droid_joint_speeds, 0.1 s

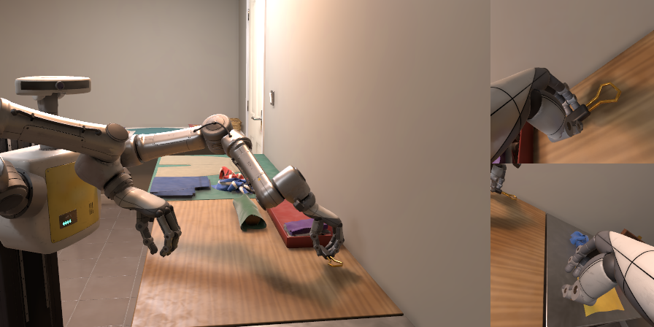R joints 137 81 -123 128 -109 52 -100, 536 -233 183, 17 1 -99, 99 0 17, 22, tips 15 32 134, 25 69 135, 7 70 135, -12 70 132. L joints 101 37 -112 73 75 -57 93, 846 167 54, 0 0 -100, -91 -43 0, 17, tips 16 -32 134, 25 -66 135, 7 -65 135, -11 -63 132. Torso joints 557. Base. Camera 997 -1060 571, -30 93 -21, 95 31 1

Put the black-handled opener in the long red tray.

[0.00, 0.00, 0.00, 0.00, 0.00, 0.00, 0.00, 0.79, 0.000, 0.000, 0.000, 0.000, 0.000, 0.000, 0.000, 0.000, 0.000, 0.000, 0.000, 0.000, 0.05, 0.09, 0.02, 0.11, 0.00, -0.02, -0.04, 0.98, -0.010, 0.000, 0.000, 0.000, 0.000, 0.000, 0.000, 0.000, 0.000, 0.000, 0.000, 0.000, 0.000, 0.000, 0.000, 0.00]
